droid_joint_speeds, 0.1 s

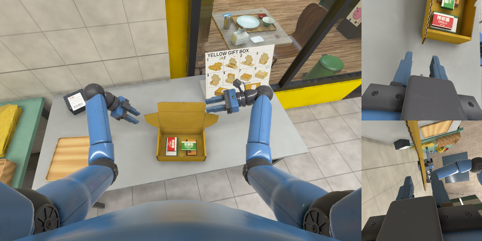R joints 14 21 80 72 -107 97, 548 -120 1060, -1 94 -34, -100 0 2, 36. L joints 16 21 83 35 -110 -95, 542 223 965, 0 -56 -83, -100 0 0, 36. Torso joints 773. Base. Camera 98 1 1683, 51 0 -86, 1 -100 0

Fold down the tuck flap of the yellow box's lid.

[-0.21, -0.05, 0.07, -0.02, 0.19, 0.09, 0.62, 0.00, 0.01, -0.01, 0.00, 0.00, 0.00, 0.61, 0.000, 0.000, 0.000, 0.00]
